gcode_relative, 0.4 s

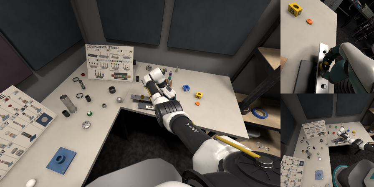R 504 -379 83, 0 0 -100, -74 -68 0, 21, tips 16 28 124, 24 64 125, 6 63 125, -11 43 56, -22 41 51. Base. Head -18 48. Camera 70 -29 736, 63 -20 -75, -31 -95 0

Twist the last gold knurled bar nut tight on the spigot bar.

G91 G1 X0.7 Y-0.6 Z1.6 A-0.1 B0.0 C0.6 S7.4
M100 (thumb) 0.9 -10.7 2.3
M100 (index) 1.3 6.6 1.4
M100 (middle) 0.5 7.1 2.2
